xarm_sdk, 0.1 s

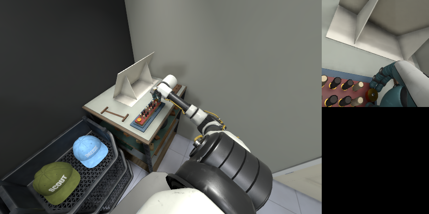R 494 -484 65, 0 0 -100, 99 -17 0, 27, tips 15 26 124, 23 68 125, 6 68 125, -10 41 61, -22 40 55. Base. Head -46 45. Camera 63 -73 603, 48 -50 -72, -72 -70 1
arm.set_servo_cartesian([494.1, -483.5, 65.4, 180.0, 0.2, 80.1])
arm.set_gripper_position(237)
arm.move_thumb(14.5, 26.0, 124.1)
arm.move_index(23.4, 67.9, 125.2)
arm.move_middle(6.4, 67.6, 125.1)
arm.move_ring(-9.9, 40.9, 61.4)
arm.move_little(-21.9, 40.0, 55.3)
base.move(0.0, 0.0, 0.0)
head.move(-45.8, 44.6)

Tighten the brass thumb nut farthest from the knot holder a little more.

arm.set_servo_cartesian([494.2, -483.4, 67.6, 180.0, 0.2, 80.1])
arm.set_gripper_position(245)
arm.move_thumb(14.7, 25.3, 124.1)
arm.move_index(23.4, 68.9, 125.2)
arm.move_middle(6.4, 68.6, 125.1)
arm.move_ring(-9.9, 40.0, 65.3)
arm.move_little(-20.9, 39.2, 58.5)
base.move(0.0, -0.1, 0.0)
